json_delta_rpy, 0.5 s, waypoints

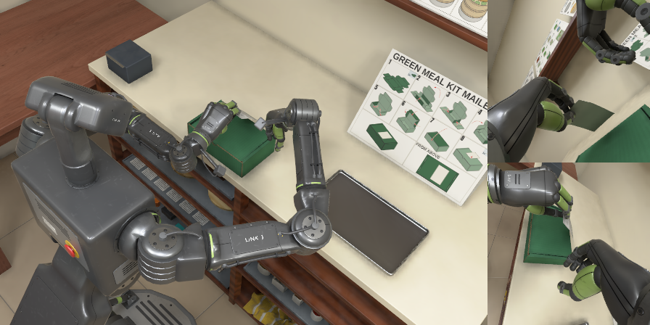R 545 -104 1013, -1 -3 -100, 46 89 -4, 30, tips 15 24 125, 21 69 126, 4 69 125, -12 70 122, -27 72 109. L 543 52 1016, 87 25 -43, -47 12 -88, 0, tips 14 -41 123, 23 -53 124, 6 -51 125, -10 -43 56, -22 -42 51. Base. Camera -273 -686 2084, 50 42 -76, 68 -73 5

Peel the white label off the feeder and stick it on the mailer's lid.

{"right": {"position": {"x": 28.3, "y": 31.5, "z": -4.3}, "rotation": {"roll": -2.7, "pitch": 1.6, "yaw": 5.6}, "thumb": {"thumb_x": 0.1, "thumb_y": -0.3, "thumb_z": 0.0}, "index": {"index_x": 0.0, "index_y": 0.2, "index_z": 0.0}, "middle": {"middle_x": 0.0, "middle_y": 0.0, "middle_z": 0.3}}, "left": {"position": {"x": -2.7, "y": -0.1, "z": -15.3}, "rotation": {"roll": -0.1, "pitch": 0.4, "yaw": 0.0}, "thumb": {"thumb_x": -4.0, "thumb_y": -11.0, "thumb_z": -4.0}, "index": {"index_x": -0.9, "index_y": 5.2, "index_z": -2.0}, "middle": {"middle_x": -0.3, "middle_y": 7.6, "middle_z": -4.0}, "ring": {"ring_x": -0.1, "ring_y": -0.2, "ring_z": -0.1}, "little": {"little_x": 0.4, "little_y": 0.0, "little_z": -0.1}}, "base": {"forward": -0.1, "left": 0.1, "turn_left": 0.0}}
